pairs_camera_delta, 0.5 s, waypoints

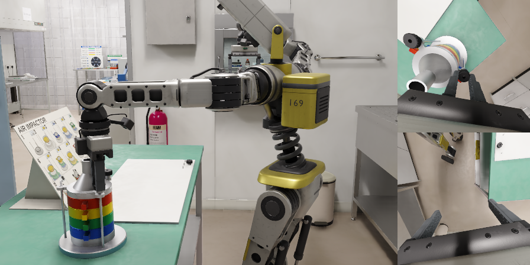R 201 -264 1802, 1 98 21, -100 2 -7, 110. L -235 120 952, 0 98 21, 46 19 -87, 24. Base. Camera 496, -1 -98 -21

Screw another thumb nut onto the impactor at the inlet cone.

R: position x=+0 y=+0 z=+0 | L: position x=+0 y=+1 z=+1 rotation rx=+0.0 ry=+14.5 rz=+2.7 grip=+15 | base forward=+0 left=+0 turn_left=+0.0
